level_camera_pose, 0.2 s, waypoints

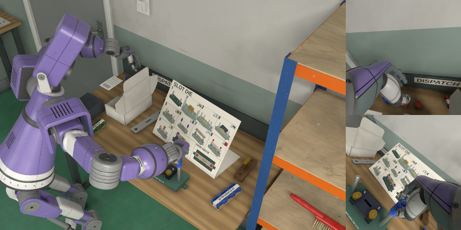R 19 1227 1089, 8 98 16, 39 -18 90, 21, tips 15 27 124, 25 61 126, 6 64 125, -10 44 56. L -204 1225 1749, 41 90 -16, -21 -8 -97, 29, tips 15 -25 125, 24 -69 125, 6 -69 125, -10 -40 66. Base. Camera 1398, 0 67 74, 100 1 0
R505807522508598516539482590021t500500500i500500500m500500500r500500500 L449806687541590484479492403029t500500500i500500500m500500500r500500500 B500500500

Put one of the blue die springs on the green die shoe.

R505808522508598516539482590006t502513497i497489496m500498499r500499500 L449806687541590484479492403028r500500499
